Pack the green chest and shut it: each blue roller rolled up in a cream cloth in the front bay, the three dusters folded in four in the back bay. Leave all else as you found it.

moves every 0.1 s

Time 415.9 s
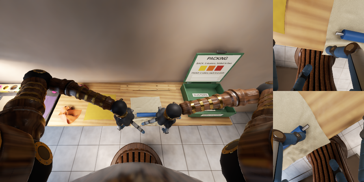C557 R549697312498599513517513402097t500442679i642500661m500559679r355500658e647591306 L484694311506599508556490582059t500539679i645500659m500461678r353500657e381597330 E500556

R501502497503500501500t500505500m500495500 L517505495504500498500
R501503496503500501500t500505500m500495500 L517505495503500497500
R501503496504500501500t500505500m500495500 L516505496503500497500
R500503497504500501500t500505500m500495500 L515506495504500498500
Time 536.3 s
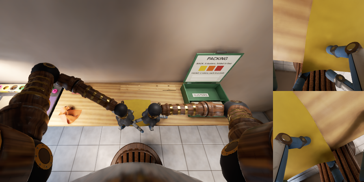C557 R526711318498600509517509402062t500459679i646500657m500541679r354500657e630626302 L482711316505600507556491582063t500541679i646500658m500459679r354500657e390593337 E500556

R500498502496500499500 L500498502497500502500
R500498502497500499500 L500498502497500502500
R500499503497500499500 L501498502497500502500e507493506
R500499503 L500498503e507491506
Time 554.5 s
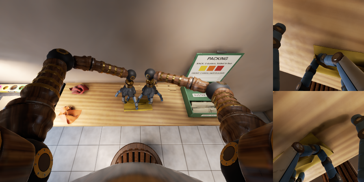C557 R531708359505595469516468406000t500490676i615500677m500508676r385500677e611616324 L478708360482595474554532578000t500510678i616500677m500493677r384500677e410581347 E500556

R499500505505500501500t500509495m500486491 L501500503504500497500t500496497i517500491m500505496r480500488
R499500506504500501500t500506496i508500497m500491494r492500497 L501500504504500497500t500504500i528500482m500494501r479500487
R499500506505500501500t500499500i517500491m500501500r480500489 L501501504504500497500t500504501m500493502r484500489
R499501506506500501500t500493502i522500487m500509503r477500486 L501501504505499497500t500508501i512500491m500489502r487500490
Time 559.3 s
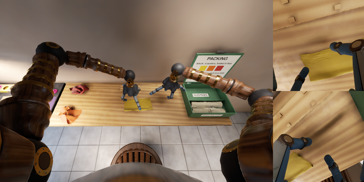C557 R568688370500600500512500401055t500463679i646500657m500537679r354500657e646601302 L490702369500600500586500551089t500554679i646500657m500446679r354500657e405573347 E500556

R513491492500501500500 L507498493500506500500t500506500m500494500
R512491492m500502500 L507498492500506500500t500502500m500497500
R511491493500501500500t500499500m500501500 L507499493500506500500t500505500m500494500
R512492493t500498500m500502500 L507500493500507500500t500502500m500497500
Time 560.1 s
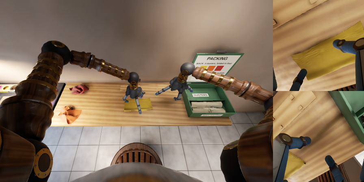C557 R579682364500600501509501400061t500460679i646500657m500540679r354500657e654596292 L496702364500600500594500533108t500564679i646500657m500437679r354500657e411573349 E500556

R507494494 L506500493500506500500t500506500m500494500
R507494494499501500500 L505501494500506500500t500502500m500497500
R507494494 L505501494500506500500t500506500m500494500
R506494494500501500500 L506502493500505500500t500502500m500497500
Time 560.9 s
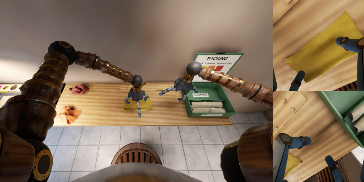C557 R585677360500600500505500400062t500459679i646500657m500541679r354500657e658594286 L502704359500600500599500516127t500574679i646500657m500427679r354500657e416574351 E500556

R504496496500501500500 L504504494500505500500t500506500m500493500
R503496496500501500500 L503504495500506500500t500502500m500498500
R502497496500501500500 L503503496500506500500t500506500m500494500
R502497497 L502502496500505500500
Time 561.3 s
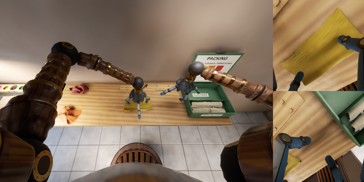C557 R587676359500600500504500400062t500459679i646500657m500541679r354500657e659593284 L504706357500600500600500507137t500579679i646500657m500422679r354500657e418575351 E500556

R500498498500501499500 L500501497500503500500
hold
R499499499500500500500
hold
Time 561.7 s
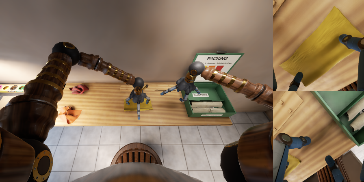C557 R587676358500600500503500400062t500459679i646500657m500541679r354500657e659593283 L504707356500600500600500504144t500582679i646500657m500418679r354500657e419575351 E500556

hold
hold
hold
R498499499
R497498499
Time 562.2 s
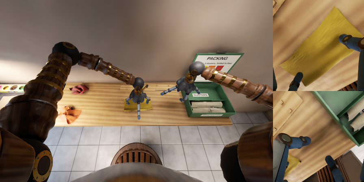C557 R587676358500600500503500400062t500459679i646500657m500541679r354500657e659593283 L504707356500600500600500505144t500582679i646500657m500418679r354500657e419575351 E500556

hold
hold
hold
L499502499
L499505499
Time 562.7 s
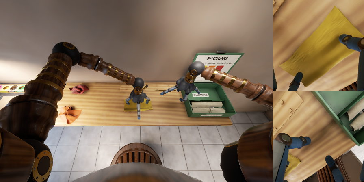C557 R587675358500600500503500400062t500459679i646500657m500541679r354500657e659593284 L504707356500600500600500505144t500582679i646500657m500418679r354500657e419576351 E500556

L499507499
L499507499
L500506499
L500504499
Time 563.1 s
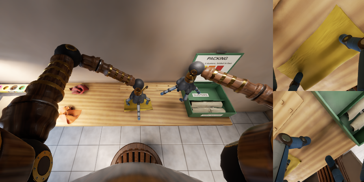C557 R587675358500600500503500400062t500459679i646500657m500541679r354500657e659593284 L504710356500600500600500505144t500582679i646500657m500418679r354500657e420578351 E500556

L499502499
hold
L499501498500496499500
L499500497500491499500m501499501
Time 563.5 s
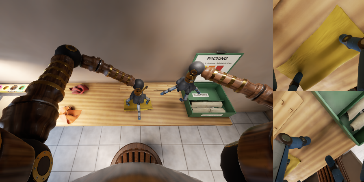C557 R587675358500600500503500400062t500459679i646500657m500541679r354500657e659593284 L504711356500600500600500509145t500582679i646500657m501418678r354500657e420578351 E500556

L499500496500489499500m500500501
L499501495500489499500
L499501494500489499500
L499501493500489499500m497501501
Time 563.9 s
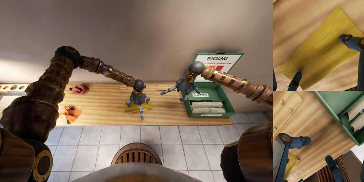C557 R587675358500600500503500400062t500459679i646500657m500541679r354500657e659593284 L504711355500600500597500525145t500582679i646500657m502417679r354500657e419580350 E500556

L499501492500489499500m497501500
L499501492500490499500
L499501492500490499500m497501500
L499501492500489499500
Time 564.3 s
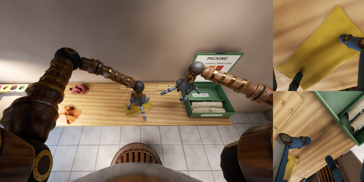C557 R587675358500600500503500400062t500459679i646500657m500541679r354500657e659593284 L504711352500600500592500539145t500582679i646500657m500418679r354500657e418582350 E500556

L498501492501489499500
L498500493501489499500
L499501494500489499500
L500501494500490499500
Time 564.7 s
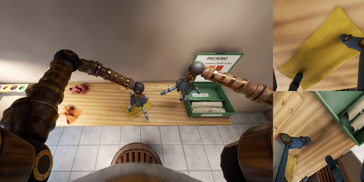C557 R587675358500600500503500400062t500459679i646500657m500541679r354500657e659593284 L504711350500600500584500554145t500582679i646500657m500418679r354500657e416584349 E500556

L500501496500494499500
hold
hold
L499500497501493499500
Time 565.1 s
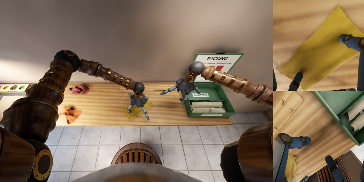C557 R587675358500600500503500400062t500459679i646500657m500541679r354500657e659593284 L504711349500600500582500557145t500582679i646500657m499418679r354500657e416584349 E500556

L499500495501487499500m499501501
R499499499 L499501494500485499500
L498501493500485499500
L498501492501486500500m499501500
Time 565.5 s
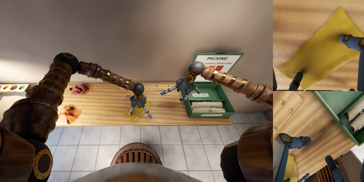C557 R587675358500600500503500400062t500459679i646500657m500541679r354500657e659593284 L504711347500600500568501574145t500582679i646500657m500418679r354500657e414587348 E500556

L499501492501486500500
L500501492501485499500
L499501492501485499500m499499500
L499501492500486499500
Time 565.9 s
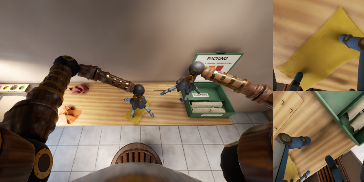C557 R587675359500600500503500400062t500459679i646500657m500541679r354500657e659593284 L504711344500600500550500586144t500582679i646500657m500419679r354500657e413590347 E500556

L499501493500486499500
L499501493501487499500
L499500493501488500500
L499501493501488500500m499499500
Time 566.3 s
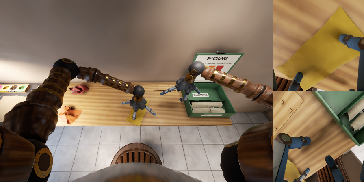C557 R587675359500600500503500400062t500459679i646500657m500541679r354500657e659593284 L504711342500600500533500594145t500582679i646500657m500418679r354500657e411594345 E500556

L499501493501488499500e498507497
L499500494501489499500
L499501494501489500500
L499501494500489500500
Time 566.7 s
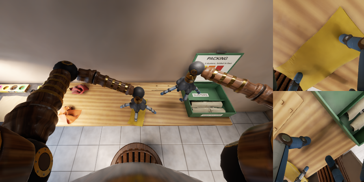C557 R587675359500600500503500400062t500459679i646500657m500541679r354500657e659593284 L504711339500600500517500599145t500582679i646500657m500418679r354500657e410596344 E500556

L499500495501489500500m499499501
L499500496501489500500
L499501496500490500500
L499501497501493499500
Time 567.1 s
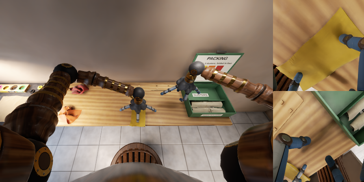C557 R587675359500600500503500400062t500459679i646500657m500541679r354500657e659593284 L504711338500600499502501600146t500582679i646500657m500417679r354500657e408599343 E500556

hold
L499501499m499500500
hold
Lm499501500
L499501498
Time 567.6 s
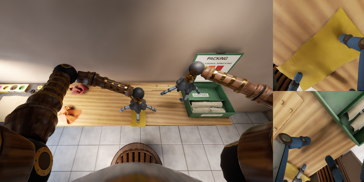C557 R587675359500600500503500400062t500459679i646500657m500541679r354500657e659593284 L504711338501600500501500600146t500582679i646500657m500417679r354500657e408600342 E500556

hold
L499501498
L499501497
hold
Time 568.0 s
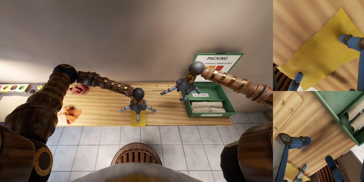C557 R587675359500600500503500400062t500459679i646500657m500541679r354500657e659593284 L504711337501600500501500600144t500582679i646500657m500419679r354500657e408600342 E500556

hold
hold
L499497499
L499493499m498499500
L499491499m500499500
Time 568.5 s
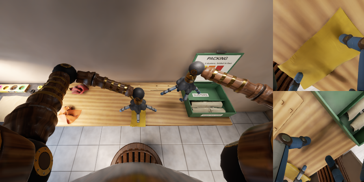C557 R587675359500600500503500400062t500459679i646500657m500541679r354500657e659593284 L504709337501600500501500600145t500582679i646500657m499418679r354500657e407599342 E500556

L498491499t500498500m501502500
L499493499t500499500i499500501r501500501
L499495498501500500500t500498500i501500500r499500500
L499497496502500500500t500499500i500500501r500500501
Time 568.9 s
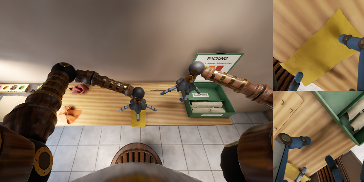C557 R587675359500600500503500400062t500459679i646500657m500541679r354500657e659593284 L504706337501600501501499600142t500581679i646500657m500420679r354500657e407598343 E500556

L499497495502500500500i498500502m500501500r502500502
L500497493502500500500t500496500i499500501m500505500r501500501
L500498492502500500500
L499498491502500500500i503500497m500505500
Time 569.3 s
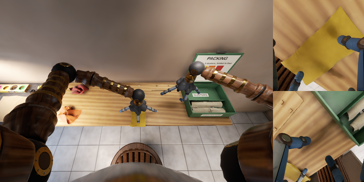C557 R587675359500600500503500400062t500459679i646500657m500541679r354500657e659593284 L504705334501600505500495600134t500577679i644500659m500424679r356500659e407598343 E500556

L499498490502500500500t500495500m500505500r498500498
L499498490502500500500t500493500m500505500
L500498489502500500500t500495500m500505500
L500498488t500496500m500505500
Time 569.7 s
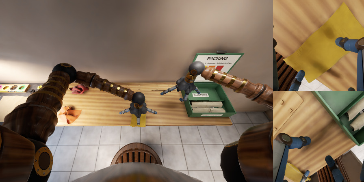C557 R587675359500600500503500400062t500459679i646500657m500541679r354500657e659593284 L505705330501600507500493600123t500571679i643500661m500429679r357500660e408599342 E500556

L499498488502500500500t500495500m500505500
L499498488502500500500m500505500
L500499488502500500500t500495500m500505500
L500499488t500495500m500505500
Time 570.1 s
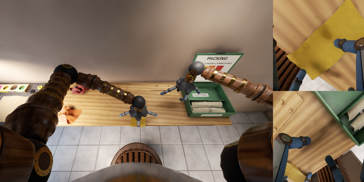C557 R587675359500600500503500400062t500459679i646500657m500541679r354500657e659593284 L505704326501599510500490599111t500565679i643500661m500435679r357500660e408600342 E500556

L500499488502501500500t500499500i503500498m500502500r498500498
L500499488502500500500t500498500i503500497m500502500r497500497
L500500488502500500500t500495500i503500497m500505500
L499500489502500500500
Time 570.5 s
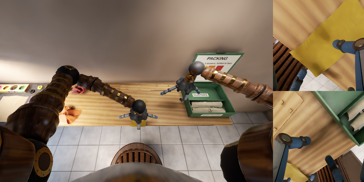C557 R587675359500600500503500400062t500459679i646500657m500541679r354500657e659593284 L505704321501599513501487599103t500561679i645500658m500438679r357500661e410602342 E500556

L499499490502500500500t500495500m500505500e506499502
L499500490503500500500t500495500m500505500e507500502
L499501490504500500500t500499500i499500501m500502500r497500497e507505500
L499502489505500500500t500499500i498500502m500502500r498500498
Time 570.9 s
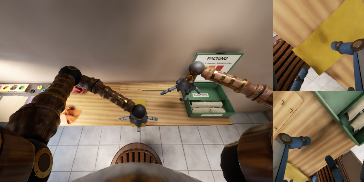C557 R587675359500600500503500400062t500459679i646500657m500541679r354500657e659593284 L505704317501598518500482598094t500557679i646500658m500443679r358500661e412603342 E500556

L500502489505500500500t500495500i501500500m500505500r497500497
L500503489505500500500i501500499r496500496
L500504489505500500500t500495500m500506500
L499503490505500500500t500495500m500506500
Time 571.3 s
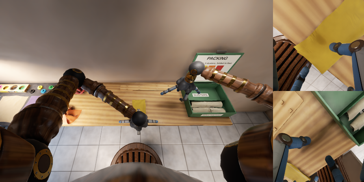C557 R587675359500600500503500400062t500459679i646500657m500541679r354500657e659593284 L505706313501597525500475597083t500551679i644500660m500448679r359500662e416607342 E500556

L499503491505500500500t500495500m500506500
L499505493504500500500t500495500m500506500
L500505495504500500500t500495500m500506500
L499506498503500500500t500499499i502500498m500502499r496500496
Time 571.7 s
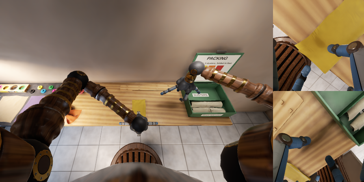C557 R587675359500600500503500400062t500459679i646500657m500541679r354500657e659593284 L505708311501595531500469595070t500545679i643500660m500456679r359500662e419610341 E500556

L499508499t500498499m500502499r497500497
L499509499i503500497m500501500r495500496
L499508499t500499500i503500497m500502500r496500496
L499507499t500500501i504500496m500501501r495500495
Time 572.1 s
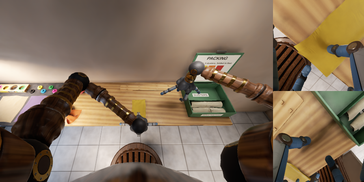C557 R587675359500600500503500400062t500459679i646500657m500541679r354500657e659593284 L505712311501595532500468595067t500544678i641500662m500457679r359500662e420612340 E500556

L499505499t500501501m500501500
L499502500t500500501i504500497m500501500r496500496
L499500502t500498500i505500495m500502500r494500495
L499499505t500499500i504500496r495500495
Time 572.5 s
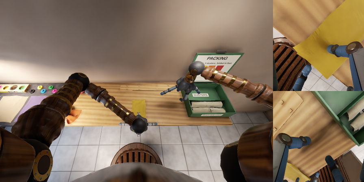C557 R587675359500600500503500400062t500459679i646500657m500541679r354500657e659593284 L505713312501595531500469595066t500543679i644500659m500458679r358500661e420613340 E500556

L499499507t500499500i501500499m500502500r496500496
L499500507t500498500i501500499r498500498
L499500507i499500501r499500500
L500499506i501500499r498500499
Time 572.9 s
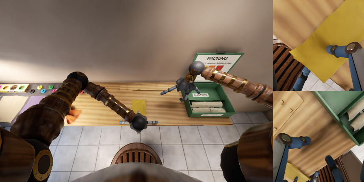C557 R587675359500600500503500400062t500459679i646500657m500541679r354500657e659593284 L505713315501595531500469595062t500541679i645500658m500460679r354500658e419611340 E500556

L500499505
hold
hold
hold
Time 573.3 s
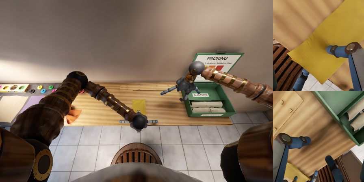C557 R587675359500600500503500400062t500459679i646500657m500541679r354500657e659593284 L505713317501595531500469595062t500541679i646500657m500460679r354500658e418611340 E500556

L499499500498500500500m500499500e499494502
L499498500495500500500
L499497501494500500500
L499497501493500500500
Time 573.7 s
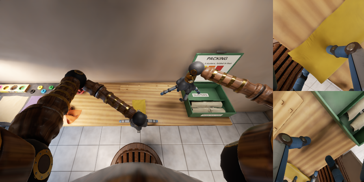C557 R587676359500600500503500400062t500459679i646500657m500541679r354500657e659593284 L505712317500597525500475597063t500541679i646500657m500459679r354500658e417609341 E500556

L499497501493500500500
L499497501494500500500m500501500
L499497501494500500500
L499497501495500500500
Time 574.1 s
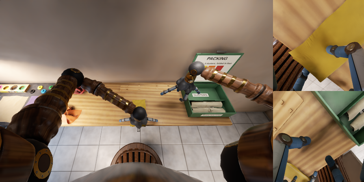C557 R587676359500600500503500400062t500459679i646500657m500541679r354500657e659593284 L505712317500599515500485599063t500541679i646500657m500459679r354500658e414606341 E500556

L499497502496500499500
L499497502495500499500
L499498502495500500500
L499498502496500500500
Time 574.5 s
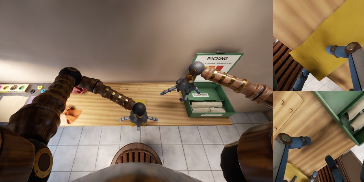C557 R587676359500600500503500400062t500459679i646500657m500541679r354500657e659593284 L505711318500600508500492600062t500541679i646500657m500459679r354500658e412604342 E500556

L499498502497500500500
L499498502497500500500
L500499503497500500500
L499499504
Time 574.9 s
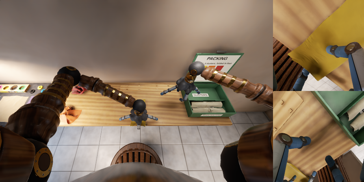C557 R587676359500600500503500400062t500459679i646500657m500541679r354500657e659593284 L505710320500600504501496600062t500541679i646500657m500459679r354500658e411603342 E500556

L499499504498500500500
L499499502498500500500
hold
hold
L499499499t500497500m500502500
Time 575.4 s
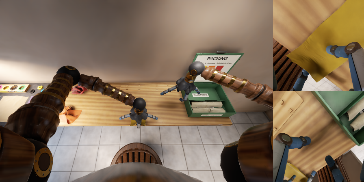C557 R587676359500600500503500400062t500459679i646500657m500541679r354500657e659593284 L505710321500600502501498600062t500541679i646500657m500459679r354500658e410603342 E500556

Lt500495499i499500501m500507498r501500501
Lt500498500i501500500m500502500r500500499
Lt500495498i499500501m500507497r501500501
Lt500498500i499500500m500501501r499500499
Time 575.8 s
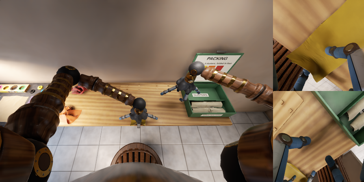C557 R587676359500600500503500400062t500459679i646500657m500541679r354500657e659593284 L505710321500600502501498600052t500536678i645500658m500465677r354500658e410602342 E500556

Lt500498499m500502499r500500501
L499500498t500493498i499500501m500510497r504500503
Lt500499500i504500496m500502500r500500499
Lt500495498i502500498m500508497r504500503
